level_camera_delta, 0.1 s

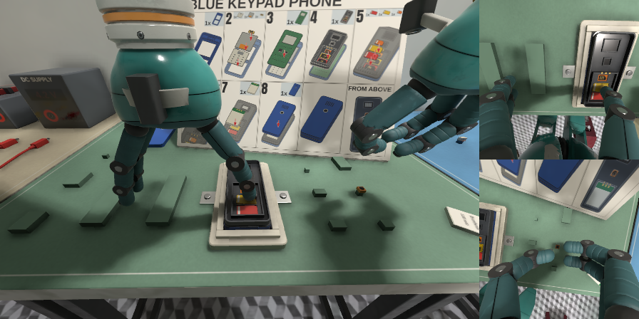R 179 111 186, -3 94 33, 97 -5 22, 12, tips 0 -15 129, 12 14 131, -12 14 131. L -62 149 154, 0 100 -1, 100 0 -2, 126, tips 0 74 146, 12 -74 147, -12 -74 147. Base. Head 17 34. Camera 188, 0 56 83, 100 0 0

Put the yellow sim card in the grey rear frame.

R500500500500500500501t500500500i500500500m500500500 L500488501500500500500t500499500i500500500m500500500 B500500500
